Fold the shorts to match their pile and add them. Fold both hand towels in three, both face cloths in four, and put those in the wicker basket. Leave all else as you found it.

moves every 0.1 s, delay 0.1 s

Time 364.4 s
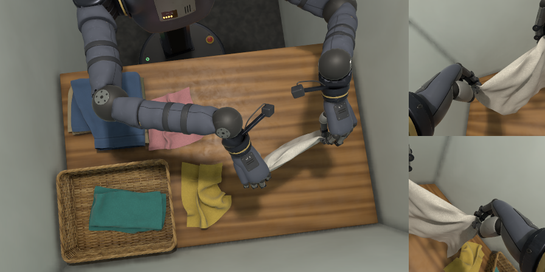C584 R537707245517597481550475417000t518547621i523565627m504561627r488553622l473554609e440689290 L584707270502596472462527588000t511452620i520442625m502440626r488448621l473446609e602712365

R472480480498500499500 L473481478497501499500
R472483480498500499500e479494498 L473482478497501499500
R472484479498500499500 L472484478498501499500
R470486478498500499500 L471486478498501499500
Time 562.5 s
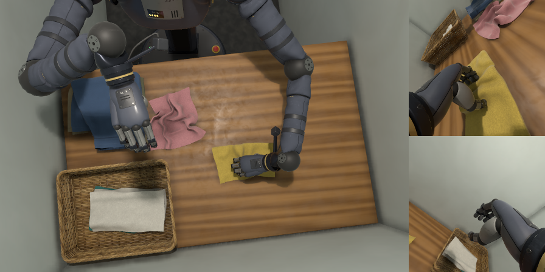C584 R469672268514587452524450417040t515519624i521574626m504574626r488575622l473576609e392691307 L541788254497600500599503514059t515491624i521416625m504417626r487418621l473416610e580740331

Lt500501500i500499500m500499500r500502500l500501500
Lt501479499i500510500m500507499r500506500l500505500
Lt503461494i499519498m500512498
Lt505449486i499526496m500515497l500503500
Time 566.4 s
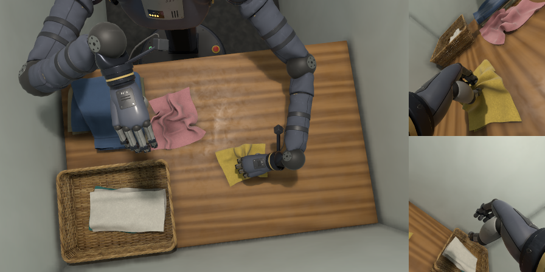C584 R469672268514587452524450417040t515519624i521574626m504574626r488575622l473576609e392691307 L541780253491600498598509518008t514459622i518436625m503436625r487440623l472441609e582739332

L496472498499495501500m502515494
L494472497499495502500t506463478m501515494
L491471495498491504500i499526489l500501500
L486471493497487506500r501509496
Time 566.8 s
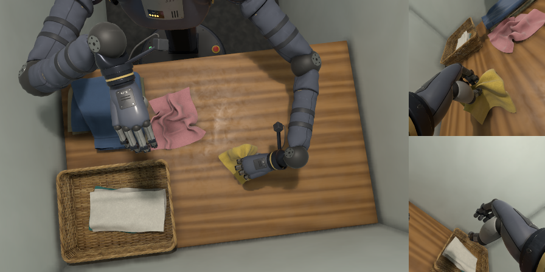C584 R469672268514587452524450417040t515519624i521574626m504574626r488575622l473576609e392691307 L539768252490599497596511525008t515460622i521437626m504437626r487440623l472441609e584735332

L479471490497485506500
L473471487497485506500t505462477m501515493
L469471485497486506500t505461477
L467472484497487506500r500505498
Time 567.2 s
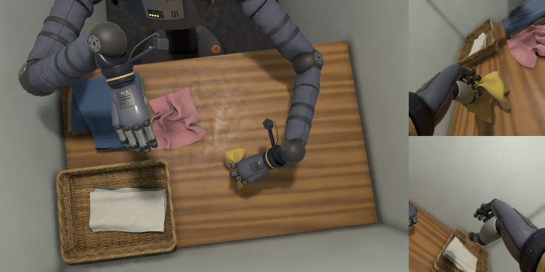C584 R469672268514587452524450417040t515519624i521574626m504574626r488575622l473576609e392691307 L530755248483598490588520543008t516460623i527439625m504437626r488443621l472442609e585734332

L466474483497488505500
L466475483497489505500l500501500
L467475483497490505500
L468476483497490504500m500516493e486491484
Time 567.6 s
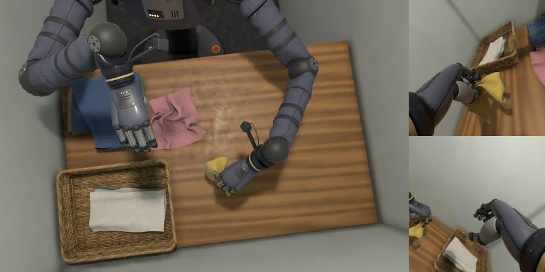C584 R469672268514587452524450417040t515519624i521574626m504574626r488575622l473576609e392691307 L515744240478596483577528557007t515460623i527439625m505436626r487443621l472442609e580732326

L473480486497492503500
L480485491498494503500
L490492496
hold
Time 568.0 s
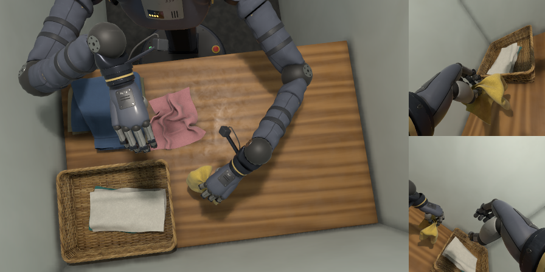C584 R469672268514587452524450417040t515519624i521574626m504574626r488575622l473576609e392691307 L504735234476594477568533565007t514460623i527439625m505436626r487443621l472443609e574729320

L501500500499499500500
hold
hold
hold
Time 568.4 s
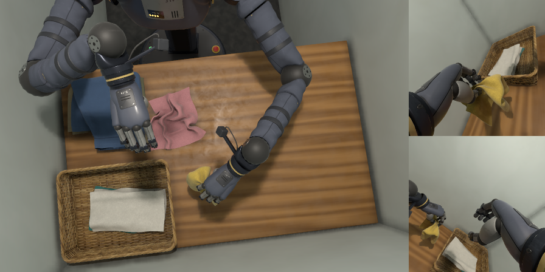C584 R469672268514587452524450417040t515519624i521574626m504574626r488575622l473576609e392691307 L503734234476594476567534566007t514460623i527439625m505436626r487443621l472443609e574729320

L500500500
hold
hold
hold
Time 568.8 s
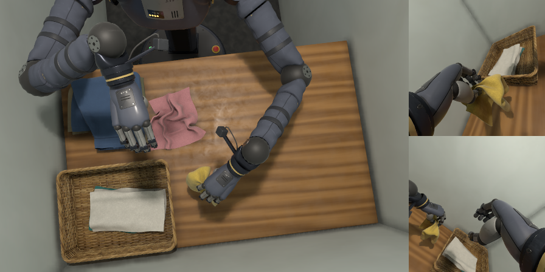C584 R469672268514587452524450417040t515519624i521574626m504574626r488575622l473576609e392691307 L503734234476594476567534566007t514460623i527439625m505436626r487443621l472443609e574729320

hold
hold
hold
hold
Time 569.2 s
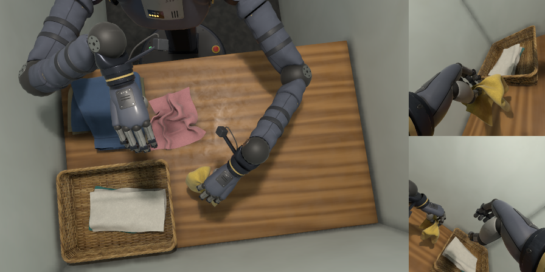C584 R469672268514587452524450417040t515519624i521574626m504574626r488575622l473576609e392691307 L503735234476594476567534566007t514460623i527439625m505436626r487443621l472443609e574729320

hold
hold
hold
hold
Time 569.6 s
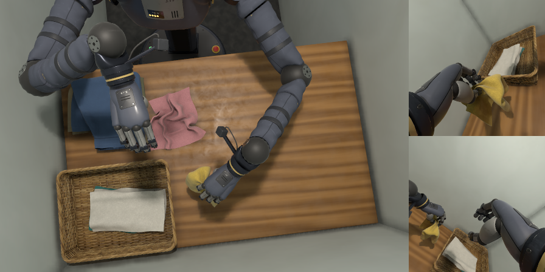C584 R469672268514587452524450417040t515519624i521574626m504574626r488575622l473576609e392691307 L503735234476594476567534565007t514460623i527439625m505436626r487443621l472443609e574729320

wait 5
L506501505
L514502510
L523503515500499500500
L529503519
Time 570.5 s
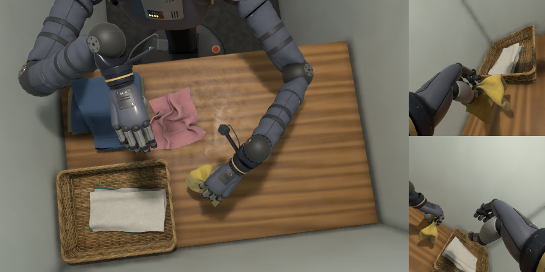C584 R469672268514587452524450417040t515519624i521574626m504574626r488575622l473576609e392691307 L506735236476594476567534566007t514460623i527439625m505436626r487443621l472443609e576729322

L531504521501499500500
L531505522501498500500
L531506522
L531505521501499499500
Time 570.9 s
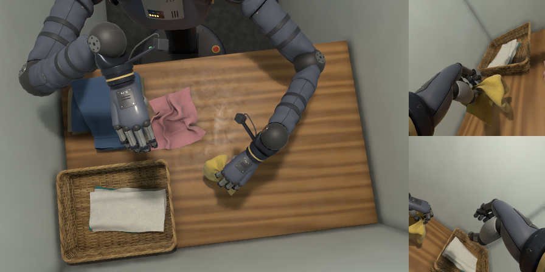C584 R469672268514587452524450417040t515519624i521574626m504574626r488575622l473576609e392691307 L519737244477594476566534567007t513460623i527439625m505436626r487443621l472443609e586730332

L530506521501498499500
L529508521501498500500
L526511519501498500500
L522514516501498499500
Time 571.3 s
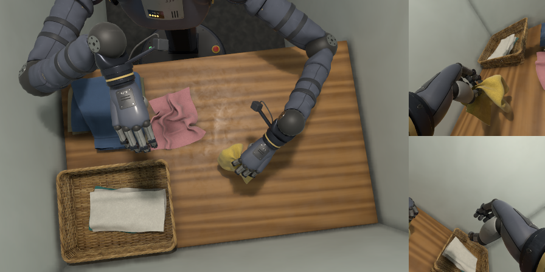C584 R469672268514587452524450417040t515519624i521574626m504574626r488575622l473576609e392691307 L532740253478595476565532569007t513460623i527440625m505436626r487443621l472443609e596729345

L514517512m500517493
L508519509
L504519505
L501518502e502500505
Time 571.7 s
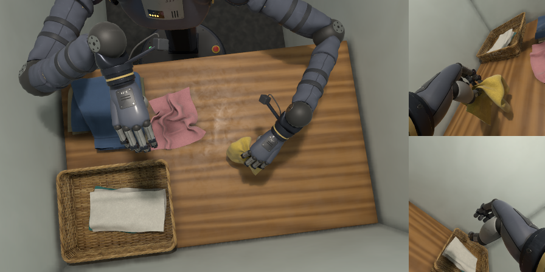C584 R469672268514587452524450417040t515519624i521574626m504574626r488575622l473576609e392691307 L539747259479595476564531570007t513460623i527440625m505436627r487443621l472443609e600728355

L498514498
L495510494
L493508492
L493507492
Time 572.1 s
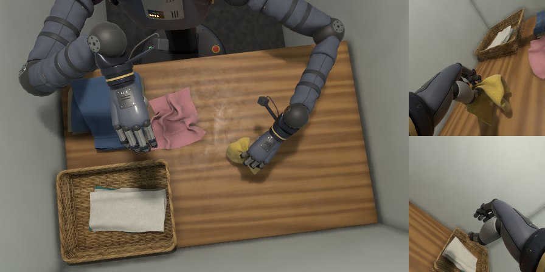C584 R469672268514587452524450417040t515519624i521574626m504574626r488575622l473576609e392692307 L538753258479595477564531570007t513460623i527440625m506436627r487443621l472443609e600729355

L493507493
L493508493
L494510494
L495510495
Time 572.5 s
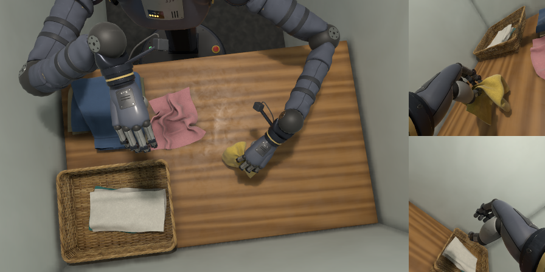C584 R469672268514587452524450417040t515519624i521574626m504574626r488575622l473576609e392691307 L535757255479595477564531570007t513460623i527440625m506436627r487443621l472443609e598732351

L496509496
L498506498
L500503499
hold
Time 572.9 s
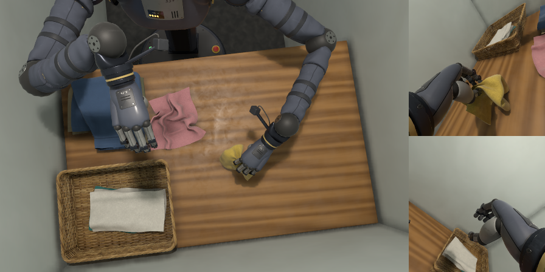C584 R469672268514587452524450417040t515519624i521574626m504574626r488575622l473576609e392691307 L534761253479595477564531570007t513460623i527440625m506436627r487443621l472443609e596734350

hold
hold
hold
hold
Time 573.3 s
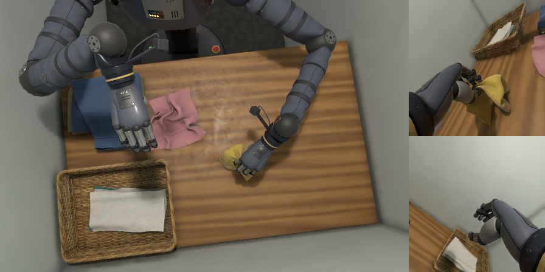C584 R469672268514587452524450417040t515519624i521574626m504574626r488575622l473576609e392692307 L534761253479595477564531570007t513460623i527440625m506436627r487443621l472443609e596734350

hold
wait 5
L499501500
L499504500501499499500
L499506500502500499500
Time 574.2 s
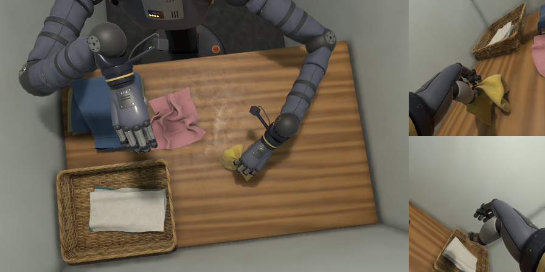C584 R469672268514587452524450417040t515519624i521574626m504574626r488575622l473576609e392692307 L534761253479595477564531570007t513460623i527440625m506436627r487443621l472443609e596734350

L499507499502500499500
L499508499501500499500
L499509499501500498500
L499509499502500498500
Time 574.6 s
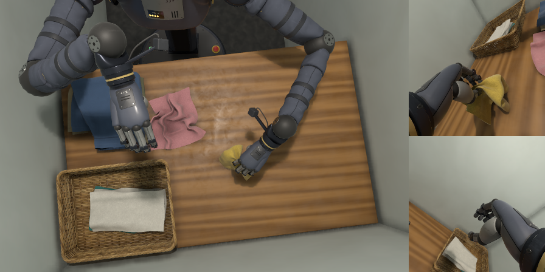C584 R469672268514587452524450417040t515519624i521574626m504574626r488575622l473576609e392692307 L533764253481596479564528571007t513460623i527440625m506436627r487443621l472443609e595735349

L499507499t508461476
L500506500501500499500
L500505500501500499500
hold
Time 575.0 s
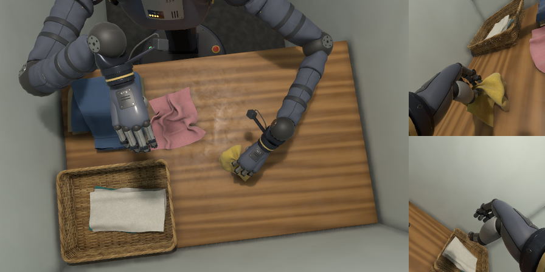C584 R469672268514587452524450417040t515519624i521574626m504574626r488575622l473576609e392692307 L533768253483597481565525572007t513460623i527440625m506436627r487443621l472443609e594736348

hold
hold
hold
hold
